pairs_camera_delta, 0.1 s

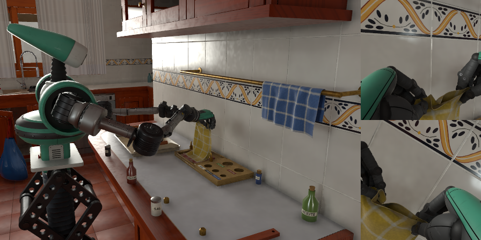R 138 31 1529, 33 70 63, 67 -64 36, 0, tips 17 46 125, 22 57 127, 7 52 126, -13 47 122, -28 49 109. L 95 12 1616, 58 68 -44, -79 59 -13, 0, tips 18 -52 120, 21 -62 127, 4 -49 122, -13 -50 122, -27 -51 109. Base. Camera 591, -1 -97 -23

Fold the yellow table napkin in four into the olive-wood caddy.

R: position x=+1 y=+0 z=+1 rotation rx=+0.2 ry=+0.1 rz=-0.1 thumb thumb_x=+4 thumb_y=+40 thumb_z=-23 index index_x=-4 index_y=-28 index_z=-13 middle middle_x=-1 middle_y=-12 middle_z=-6 ring ring_x=+0 ring_y=+1 ring_z=+0 little little_x=+0 little_y=+1 little_z=+0 | L: position x=+1 y=+1 z=+1 rotation rx=+0.6 ry=-0.3 rz=+0.0 thumb thumb_x=+1 thumb_y=-23 thumb_z=-15 index index_x=-2 index_y=+28 index_z=-12 middle middle_x=+1 middle_y=+3 middle_z=-2 ring ring_x=+0 ring_y=+0 ring_z=+0 little little_x=+0 little_y=+0 little_z=+0 | base forward=+0 left=+0 turn_left=+0.0
